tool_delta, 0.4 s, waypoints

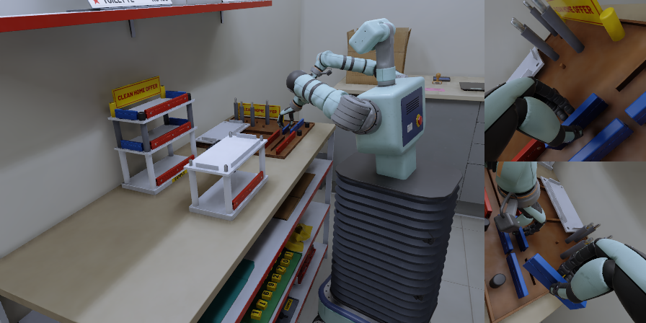R 307 466 1861, -1 100 0, -100 -1 -8, 6, tips 13 30 105, 18 48 106, 3 49 105. L 193 592 1749, 0 100 0, 90 0 -44, 18, tips 13 -24 105, 18 -55 106, 4 -54 106. Base. Camera 1507, -2 40 91, 100 5 0

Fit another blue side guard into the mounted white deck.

R500500500500500500494t501510497i500494498m500497499 L500500501500500500498t500497500i500503500m500503500 B500500500
